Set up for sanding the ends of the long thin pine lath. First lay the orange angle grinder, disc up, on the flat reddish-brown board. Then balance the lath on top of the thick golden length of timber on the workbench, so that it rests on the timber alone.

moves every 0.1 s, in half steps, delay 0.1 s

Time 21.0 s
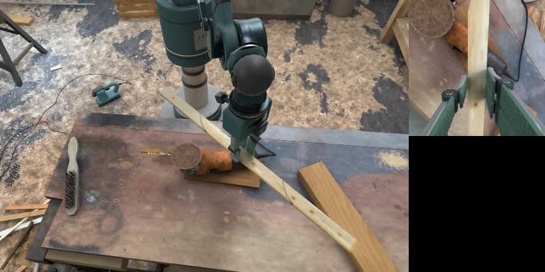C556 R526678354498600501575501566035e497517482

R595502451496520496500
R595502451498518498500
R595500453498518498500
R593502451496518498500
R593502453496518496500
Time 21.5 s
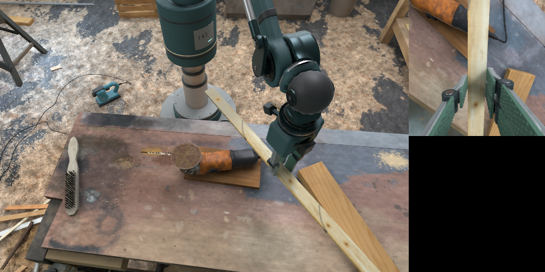C556 R550678342498600502585501552035e506525474

R595502451496518496500
R593502451496516498500
R593506453496514498500
R589518455496514498500
R583530456496514498500
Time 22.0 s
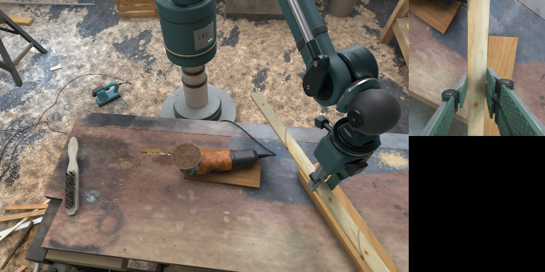C556 R576679330498600501593501538035e519539465

R574546461496512496500
R563556468496510496500
R551562473496508498500
R540558480498506498500
R528544485
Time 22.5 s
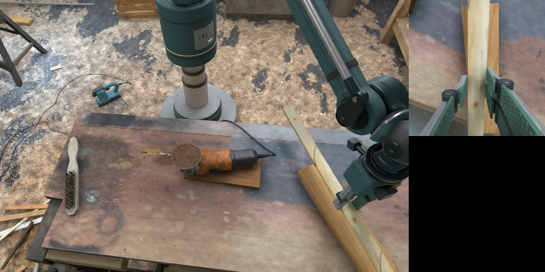C556 R594692321499600501596501528035e530557456

R515526491
R506512497
hold
hold
hold
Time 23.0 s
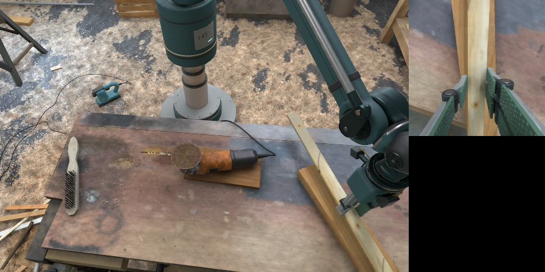C556 R597698319500600500596500527035e532563453

R500510500
R500522500
R500534500
R500540500
R502534500
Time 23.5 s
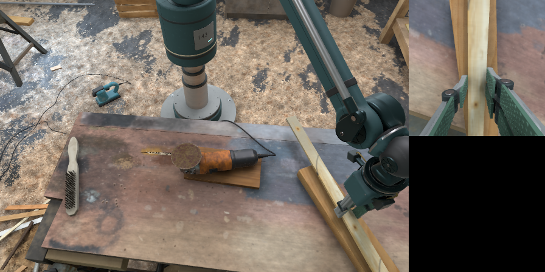C556 R597703319500600500596500527035e533565452

R500520502
hold
R500502500
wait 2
R500502500500500500540
R500502500500500500540
R500502500500500500540
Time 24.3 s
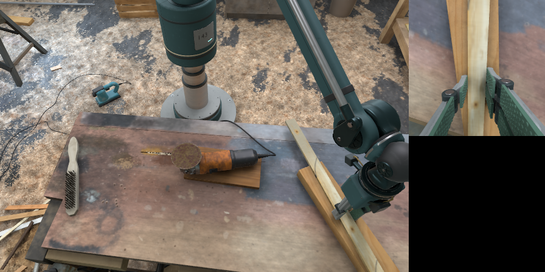C556 R597707320500600500596500527035e533568451

R500502500500500500540
R500502500500500500540
R500500500500500500530
hold
hold
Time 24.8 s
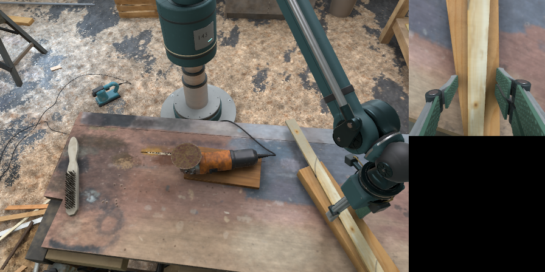C556 R597707320500600500596500527077e533568451

hold
hold
R500494500
R500486500
R500472500498500500500
R500454500496500498500
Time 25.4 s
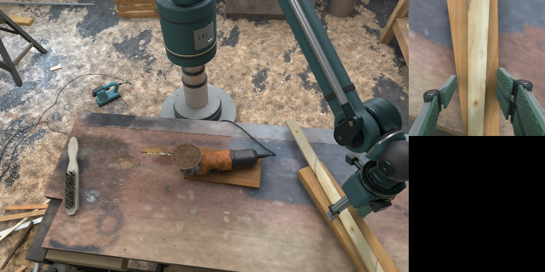C556 R597704319500600500596500527080e533566452

R497436508492500495500
R490428515485500492500
R487426525479500490500
R482432534477500490500
R482436538477500490500
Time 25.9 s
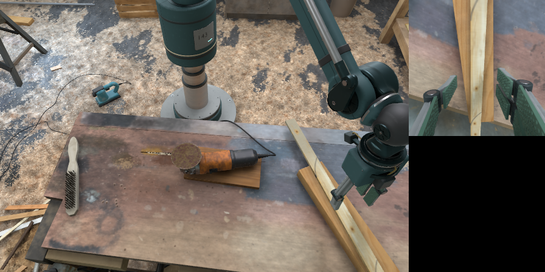C556 R595687324506599487596497527080e528548461

R482442538479500490500
R485452533485500492500
R490466523492500495500
R495480514496500498500
R498492504
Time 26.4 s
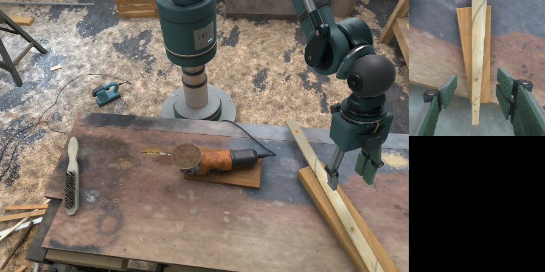C556 R591674332514595472596494528080e520527478

hold
R500500500
hold
hold
hold
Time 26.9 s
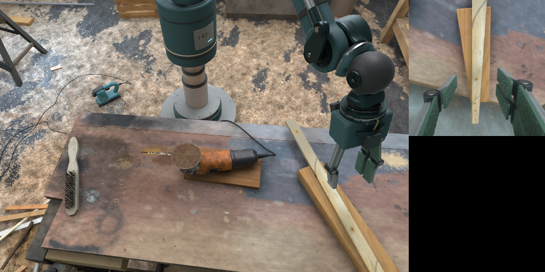C556 R591674333514595472596494528080e520526479

hold
hold
hold
hold
hold
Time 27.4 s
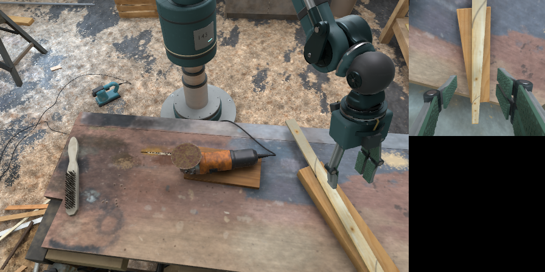C556 R591674333514595472596494528080e520526479

done
